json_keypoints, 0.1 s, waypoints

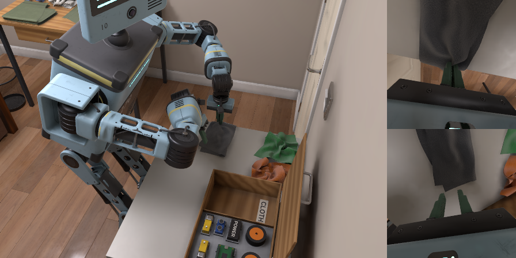R 358 55 62, 34 0 -94, 94 -10 34, 30. L 396 235 21, 0 0 -100, -100 0 0, 3. Base. Camera 643 -932 1096, -22 69 -69, 96 29 -2
{"right": {"points": [317.7, 54.7, 174.8, 334.7, 57.6, 53.4, 381.5, 52.7, 70.2]}, "left": {"points": [395.9, 235.4, 140.7, 384.7, 234.9, 20.7, 407.5, 235.0, 20.8]}, "base": [0.0, 0.0, 0.000]}

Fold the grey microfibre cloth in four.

{"right": {"points": [318.0, 54.6, 174.4, 335.2, 57.4, 53.0, 382.0, 52.5, 69.8]}, "left": {"points": [380.8, 230.1, 141.3, 369.4, 229.9, 21.2, 394.6, 229.9, 21.4]}, "base": [-0.5, -0.4, 0.000]}
